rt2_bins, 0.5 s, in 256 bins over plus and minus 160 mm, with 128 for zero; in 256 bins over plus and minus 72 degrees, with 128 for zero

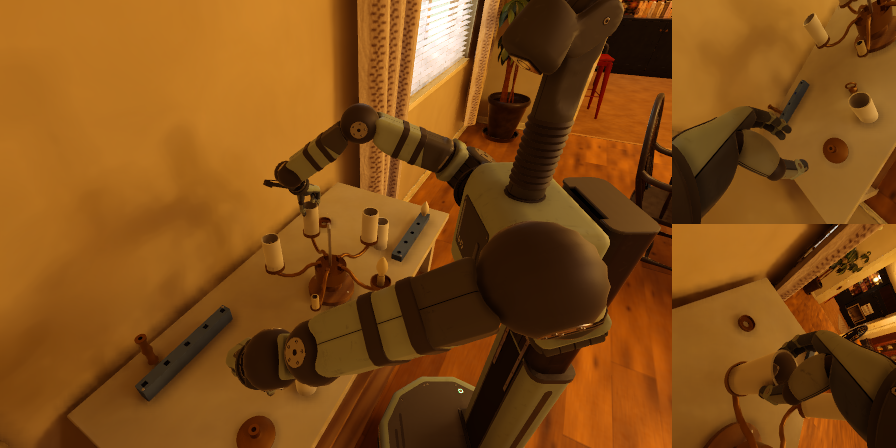R 500 -401 995, -4 2 -100, -50 -86 0, 47, tips 12 10 105, 20 68 105, 5 70 106, -8 36 47. L 524 240 1090, -1 1 -100, -71 71 2, 42, tips 13 -12 104, 20 -66 106, 5 -67 106, -8 -34 55. Base. Camera 380 552 1642, 3 -80 -60, -100 -2 -2

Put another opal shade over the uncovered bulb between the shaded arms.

0 127 127 142 128 128 130 84 128 121 128 128 133 128 128 134 128 128 128 128 128 128 128 128 128 128 122 128 128 128 128 128 128 128 128 128 128 128 128 128 128 128
